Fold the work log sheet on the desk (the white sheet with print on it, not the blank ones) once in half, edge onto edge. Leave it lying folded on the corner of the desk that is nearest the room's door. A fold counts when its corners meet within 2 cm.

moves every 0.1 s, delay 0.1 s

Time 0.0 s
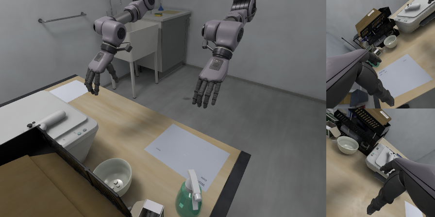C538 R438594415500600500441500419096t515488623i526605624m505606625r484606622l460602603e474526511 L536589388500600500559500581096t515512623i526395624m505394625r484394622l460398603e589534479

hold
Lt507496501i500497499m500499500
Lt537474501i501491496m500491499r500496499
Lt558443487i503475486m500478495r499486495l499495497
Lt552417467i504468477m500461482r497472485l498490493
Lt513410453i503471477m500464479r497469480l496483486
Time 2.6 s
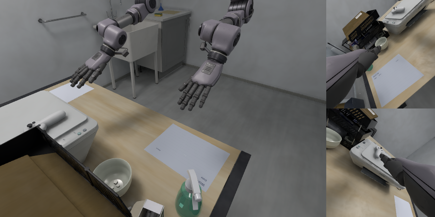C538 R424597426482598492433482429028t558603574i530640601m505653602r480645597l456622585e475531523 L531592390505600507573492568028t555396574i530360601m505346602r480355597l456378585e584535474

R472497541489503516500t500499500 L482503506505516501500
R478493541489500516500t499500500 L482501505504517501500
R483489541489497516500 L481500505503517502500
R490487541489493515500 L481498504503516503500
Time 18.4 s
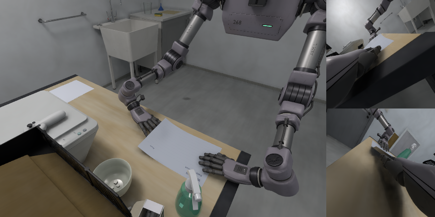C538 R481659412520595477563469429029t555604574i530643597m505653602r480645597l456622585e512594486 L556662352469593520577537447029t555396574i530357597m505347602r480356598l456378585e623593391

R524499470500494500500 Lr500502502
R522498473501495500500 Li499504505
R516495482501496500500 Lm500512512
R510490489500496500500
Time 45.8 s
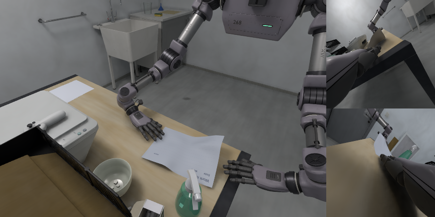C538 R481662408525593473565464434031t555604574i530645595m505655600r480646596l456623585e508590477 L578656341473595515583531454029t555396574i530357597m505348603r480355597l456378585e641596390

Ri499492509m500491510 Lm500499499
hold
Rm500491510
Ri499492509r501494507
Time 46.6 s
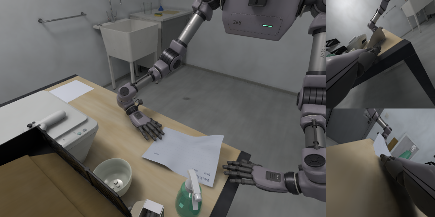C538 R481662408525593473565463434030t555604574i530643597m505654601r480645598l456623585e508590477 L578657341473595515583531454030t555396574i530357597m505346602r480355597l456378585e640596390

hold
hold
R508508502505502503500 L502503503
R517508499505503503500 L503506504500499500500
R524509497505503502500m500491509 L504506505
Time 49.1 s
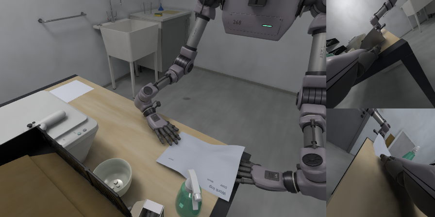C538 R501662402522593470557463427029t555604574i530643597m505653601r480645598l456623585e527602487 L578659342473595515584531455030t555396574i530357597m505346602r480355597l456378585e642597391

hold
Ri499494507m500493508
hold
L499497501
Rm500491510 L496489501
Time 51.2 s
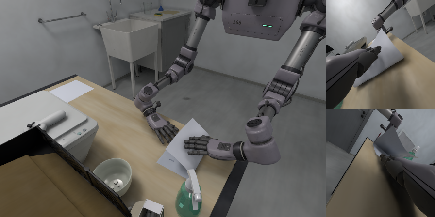C538 R501662402522593470557463427029t555604574i530643597m505654602r480645598l456623585e527602487 L542647363473595515584531455030t555396574i530357597m505346602r480355597l456378585e617599409

Rr500498502
hold
hold
hold
L501505500
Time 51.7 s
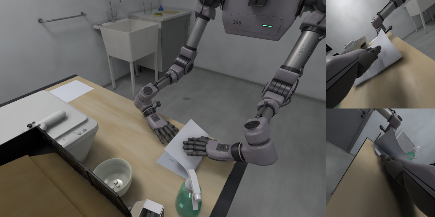C538 R501662402523593470557463427030t555604574i530643597m505654602r480645598l456623585e527602487 L542649363473595515584531455030t555396574i530357597m505346602r480355597l456378585e617599409

Rr500497502 L501509500
L501511500
L501510501
Rm500489510 L501511501
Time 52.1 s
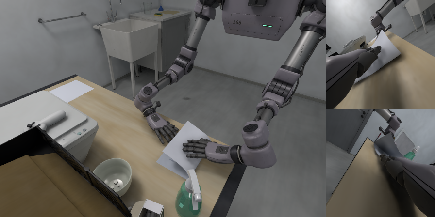C538 R501662402523593470557463427030t555604574i530643597m505654602r480644597l456623585e527602487 L542652363473595515584531455030t555396574i530357597m505346602r480355597l456378585e617598408

Ri499493507 L501510501
Rr500498503 L501506500
hold
Rm500489511
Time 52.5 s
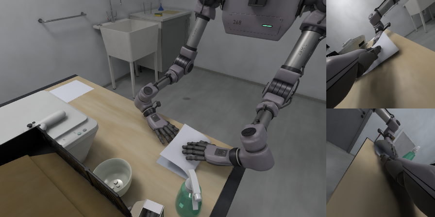C538 R501662402523593470557463427029t555604574i530643597m505653602r480644598l456623585e527602487 L542655363473595515584531455030t555396574i530357597m505346602r480355597l456378585e616598407

Rr500498503 L502501501
Rm500488511
Rm500489511
L501501501
Rm500488511r500498502
Rm500489511
hold
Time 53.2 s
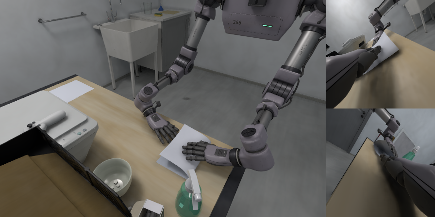C538 R501662402522593470557463427029t555604574i530643597m505653602r480645598l456623585e527602487 L542655363473595515584531455030t555396574i530357597m505346602r480355597l456378585e616598407

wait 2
Ri499494506
L501502501
L502506500
Rr500498502 L503510500
L504512500
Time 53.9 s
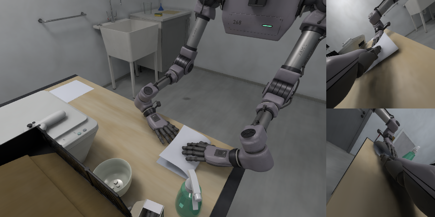C538 R501662402522593470557463427029t555604574i530643597m505653602r480645598l456623585e527602487 L542657363473595515584531455030t555396574i530357597m505346602r480355597l456378585e616598407

Ri499494507 L503512500
L502512500
R503506504 L502510500
R502500504m500489512 L503508500
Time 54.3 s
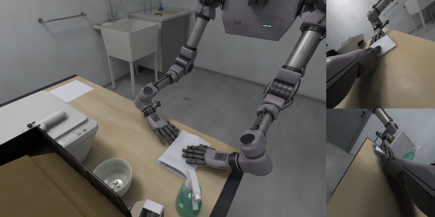C538 R501662402522593470557463427030t555604574i530643597m505653602r480645598l456623585e527602487 L542661363472595515583532455030t555396574i530356596m505345600r480355597l455377584e616597405

R499495506 Lm500502502l500502502
R490493509504499503500m500490510r500501499 Lt501500500m500503504
R480493512503498502500i500498502 Li500502503m500504504r500502502
R471494512502496501500m500493506 Li500503503m500505505r500502503l500502502
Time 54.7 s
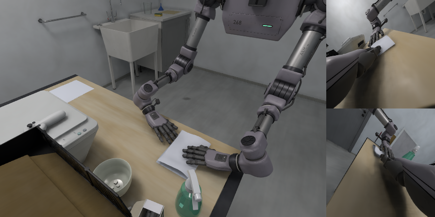C538 R498659404521594473558466426025t555604574i530638603m505649607r480643599l456623585e527602488 L542661363471595515583533455031t555396574i531355595m505344599r480354596l456377584e616597404

R469493510501495501500i501504495m500496503r500501499 Li500503504
R478485503501495501500i501505495m500497503 Li500504504m500506506r500503503
R490480497501496500500i501504495m500504496
R499483491501496500500m500508493 L503505501m500506507r500503503
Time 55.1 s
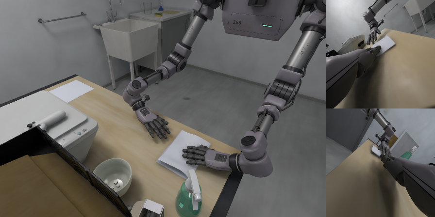C538 R488654407522594475563467430024t555604574i530642598m505644612r480645597l456623585e517597487 L542661363471594515583533455030t555396574i530356596m505345600r480355597l456378586e617597404

R504491488500495500500i500502498m500509491 Li499504504l500501501
R514499482500495500500i500502497m500506493 Lm500506507
R520504479500496500500m500501498 Lm500506507
R518508482501497500500m500499500 Li499504504m500506507
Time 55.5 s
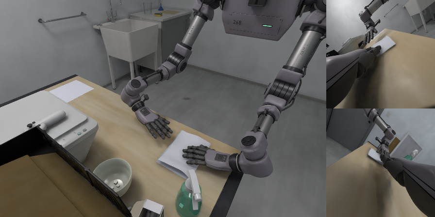C538 R491651401523594477568467434028t555604574i530642599m505651605r480645597l456623585e517596481 L542661363470594515583534455030t555396574i530357596m505346600r480355597l456379586e617597404

R513512487500498500500m500499500 Lr500503503
R508518492500499500500m500504495 Li499504505m500507508l500500501
R506523495500499500500 L502505501l500499500
R503521497 L503503501
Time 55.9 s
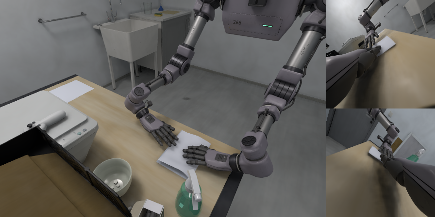C538 R496657396524595478569467436026t555604574i530641600m505648608r480645597l456623585e520596473 L542661363470594515583534455030t555396574i530357596m505346601r480356598l456378586e617597404

R501516499 L503498501m500507508l500500499
R502511501m500499500 L505490500500500496500m500507507r500501502l500499498
Ri500501498m500499500 L507484498i500502502r500499500
Ri500501498m500499500 L509484495501501497500i500498498m500503503r500498498l500498498
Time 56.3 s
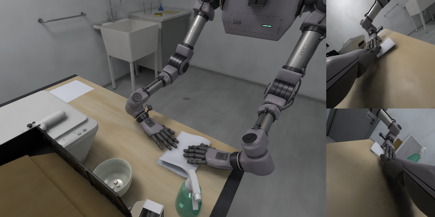C538 R496662395526594476569465437030t555604574i530644597m505655601r480645597l456623585e518594470 L543658362472595516583532455025t556396574i530360601m505352607r480357600l456379587e617598405

Ri500501497m500499499 L512488493i500497497m500496496
Ri500501497r500499501 L516492489i500497497m500494494r500499498
Ri500501497 L518495488501500499500m500495494l500499498
R502504501i500500497 L512498493i500499499
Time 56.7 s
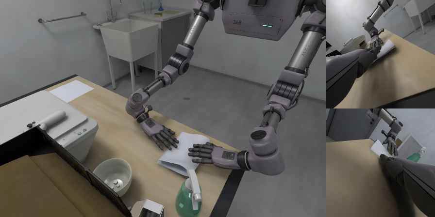C538 R496662395526594476569465437031t555604574i531645595m505655598r480646596l456623585e518594470 L548653359474595517584531455028t556396574i530357598m505348604r480356598l456377585e620598404

Ri500501497m500497503r500497503
Ri500501497m500496504 L500501500l500499499
Ri500499500r500496505
Ri500498503m500496505
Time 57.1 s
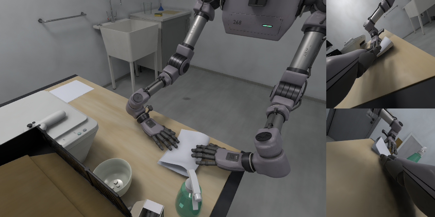C538 R496662395525594476569466437032t555604574i531646592m505655597r480647595l456623585e519594470 L550653358475595518584531455029t556396574i530357597m505347602r480355597l456379587e622598402

Ri500498504m500494508r501495506 Ll500498498
Ri500498504
Ri500497504 L500500500
Ri500497504m500495507r501495506
Rm500495507r501495506
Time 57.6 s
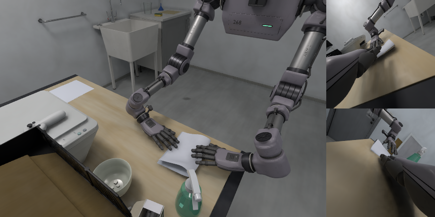C538 R496662395525594476569465437031t555604574i530645595m505655599r480646596l456623585e519594470 L550653357475595518584531455029t556396574i530357597m505347602r480355597l456377585e622598402

Ri500497504m500494507 L500500501
Rm500494508r501494506
L500500500
Ri500497504m500493508 L498496497500499500500
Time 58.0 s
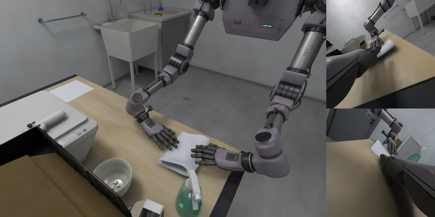C538 R496662395526594476569465437031t555604574i530644596m505655600r480645597l456623585e518594470 L550653358475595517584531455029t556396574i530357597m505347602r480355597l456377585e622598402

L495489494500496500500
Ri500496504m500493507 L491488488500494500500
L487492484500493500500
Ri500497503 L486496483500493500500
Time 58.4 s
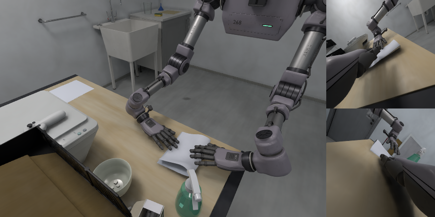C538 R496661395526593475569464437030t555604574i530644597m505654601r480644598l456623585e518594470 L548650355474595516586531459029t556396574i530357597m505347602r480355597l456377585e621597401

L488499485500493500500
Rm500493507 L492507490500495500500
L497515495500497501500
Rr501496505 L500522499
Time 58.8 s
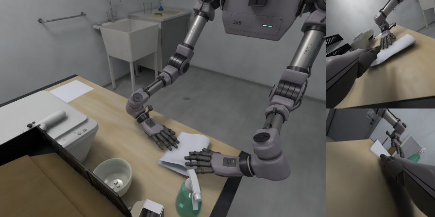C538 R496661395526593475569464437030t555604574i530644597m505654601r480644598l456623585e519594470 L543650348473595514589531467029t556396574i530357597m505347602r480355597l456377585e617594397

Ri500496503 L502524499500499500500
L502521499
Rm500492508 L502519500
L502513500
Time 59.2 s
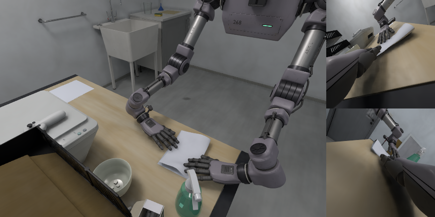C538 R496661395526593475569464437030t555604574i530643596m505654601r480644598l456623585e519594470 L543659347472595514590531469030t556396574i530357597m505346601r480355597l456377585e616592394

Ri499497504 Lr500501502
Ri499496505r500496504 Li500501501m500503504
Ri499497505m500492508 Lr500503503
Ri500497504 Li500502502m500504505r500503503
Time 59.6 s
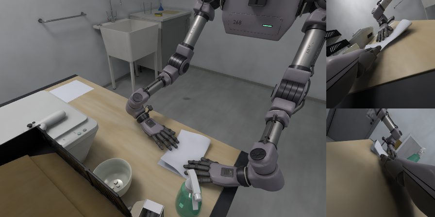C538 R496661395526593475569464437029t555604574i530643597m505654601r480644598l456623585e519594470 L543661347471595514589532468031t556396574i530355596m505344599r480353595l456377585e616591392

Rm500492509 Lm500504506r500503504
Rr500497504 Li500502502r500503504
Li500502502m500505506r500504504
Li500502502
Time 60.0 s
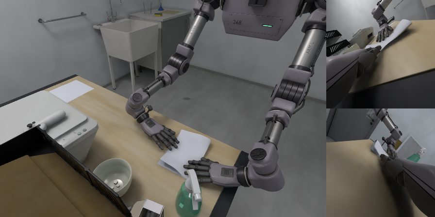C538 R496661395526593475569464437030t555604574i530643597m505654602r480644598l456623585e518594470 L543661347470594514589533468031t556396574i530356596m505345600r480354596l456377585e616591392

Rr500497503 L502499502
Rr500497502 L503490503m500505505r500503504
L505482506500501498500m500505505
L507479510499503499500i500499500r500500501
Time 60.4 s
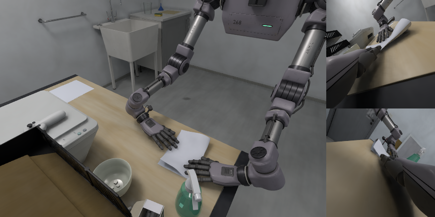C538 R496661395526593475569464437030t555604574i530643597m505654602r480644598l456623585e518594470 L543659347471595514589532468028t556396574i530358598m505348603r480357599l456377585e617593394

L512482518499505499500i500499499m500498498r500499498
L519485529499507500500m500496496r500498497
L526488537499507500500
Rm500491509 L530492542500507500500i500501500
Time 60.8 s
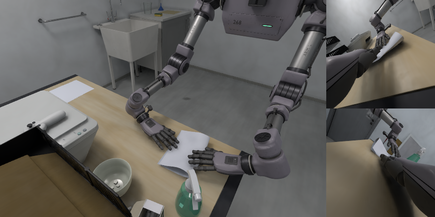C538 R496661395526593475569464437030t555604574i530643597m505654602r480644598l456623585e518594470 L548651354472595514587531462028t556396574i530358599m505348604r480357599l456377585e622598403

Rr500498503 L527496539501506500500i500501500
L520499528i500497496
L513506517500502500500
Rr500498502 L508516509
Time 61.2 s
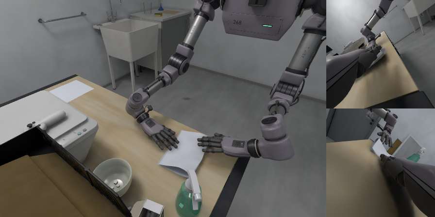C538 R496661395526593475569464437030t555604574i530643597m505654602r480644598l456623585e518594470 L558649369473595515584531456027t556396574i530362603m505347602r480355597l456377585e631604416

L504523504500500501500
Ri499497503 L503525501
Rr500499502 L503522500
Rm500491509 L502517500499500500500
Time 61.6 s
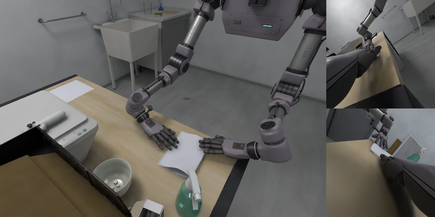C538 R496661395526593475569464437030t555604574i530643597m505654602r480644598l456623585e518594470 L560657371473595515584531455028t556396574i530360601m505347602r480355597l456377585e633605418

L502511500
Li500501500
Rr500498501 L501505501i500501500r500501502
Rr500499501 Li500501499m500503503
